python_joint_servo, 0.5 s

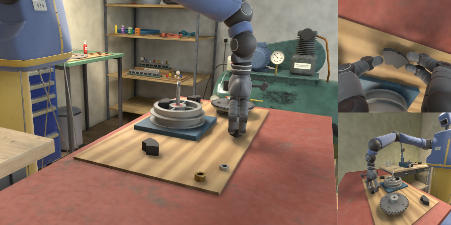R joints 100 20 -129 61 -63 24 -141, 993 -250 29, 0 0 -100, 9 -100 0, 54, tips 0 -39 163, 15 38 165, -15 37 165. Torso joints 716. Camera 1045 -1259 374, -25 92 -29, 96 27 3
arm.servo_j([1.748, 0.343, -2.243, 1.057, -1.095, 0.425, -2.463])
arm.gripper.move(0.054)
arm.move_thumb(0.000, -0.039, 0.163)
arm.move_index(0.015, 0.038, 0.165)
arm.move_middle(-0.015, 0.037, 0.165)
torso.move(0.716)

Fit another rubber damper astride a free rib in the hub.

arm.gripper.move(0.045)
arm.move_thumb(0.000, -0.037, 0.161)
arm.move_index(0.015, 0.035, 0.161)
arm.move_middle(-0.015, 0.029, 0.160)
